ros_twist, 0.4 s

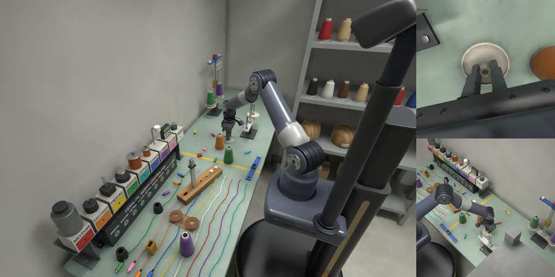R 490 -341 20, 0 0 -100, -1 100 0, 19. Base. Camera 125 785 830, 34 -75 -57, -92 -40 -2

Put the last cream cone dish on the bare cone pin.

twist: {linear: {x: -0.002, y: -0.001, z: 0.023}, angular: {x: 0.00, y: 0.00, z: 0.00}}
gripper: {position: 0.000}
cmd_vel: {linear: {x: 0.000, y: 0.000}, angular: {z: 0.000}}
